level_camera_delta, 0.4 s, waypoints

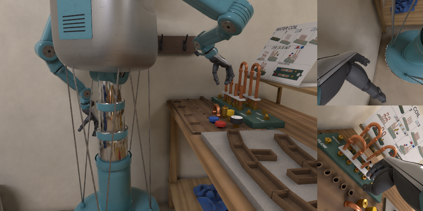R 310 157 1076, 3 99 -12, 99 -1 12, 26, tips 15 27 124, 21 68 126, 4 67 126. L -395 456 1167, -27 85 -44, -44 -52 -73, 96, tips 15 12 123, 21 -106 124, 4 -106 125. Base. Camera 1078, 0 25 97, 100 0 0

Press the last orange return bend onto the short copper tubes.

R462564437494500501500t500499501i500500500m500500500 L500500500500500500500 B500500500
